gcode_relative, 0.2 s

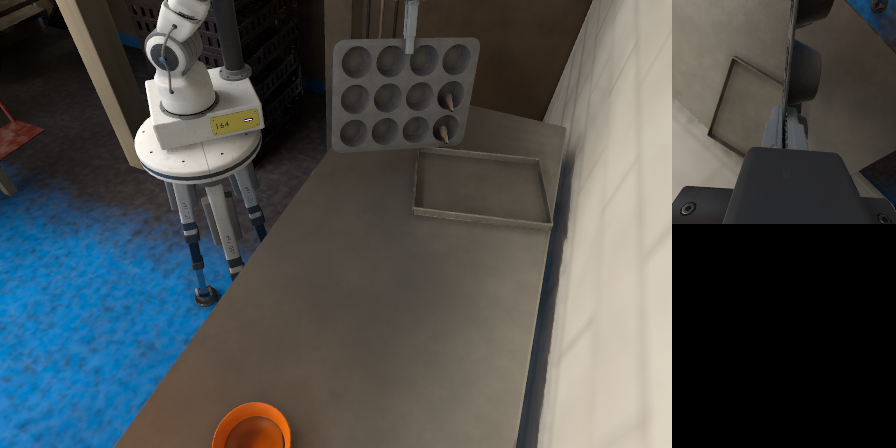R 234 494 1178, 26 -9 -96, -95 15 -27, 3. Camera 1075 -4 1655, -62 24 -74, 36 93 0

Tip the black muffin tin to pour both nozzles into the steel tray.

G91 G1 X15.2 Y-2.9 Z-2.5 A0.9 B3.9 C0.2 S0.0
